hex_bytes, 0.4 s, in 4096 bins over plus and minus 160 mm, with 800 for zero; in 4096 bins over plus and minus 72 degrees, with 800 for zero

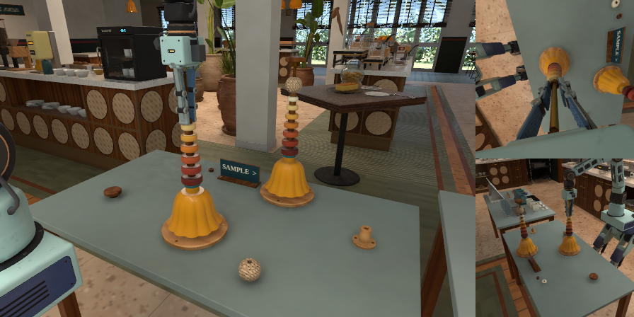R -126 181 738, 0 100 0, 39 0 92, 20. Base. Camera 524, 0 38 93, 100 0 0

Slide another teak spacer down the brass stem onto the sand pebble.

800800800800800800BE4800800800
